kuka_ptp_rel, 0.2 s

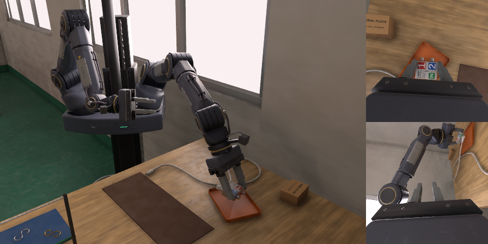R joints -50 55 -23 110 -41 -71 97, 433 223 212, 29 96 4, 23 -3 -97, 26. L joints 13 64 -14 35 -23 52 36, 716 487 58, 32 34 -89, 73 -69 0, 54. Torso joints 432. Camera 1494 346 632, -91 -1 -41, -1 100 -2

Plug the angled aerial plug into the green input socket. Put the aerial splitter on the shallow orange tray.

L: PTP_REL {A1 0.00, A2 -0.02, A3 -0.05, A4 0.21, A5 0.00, A6 -0.18, A7 0.06}
L: GRIP(44.3)
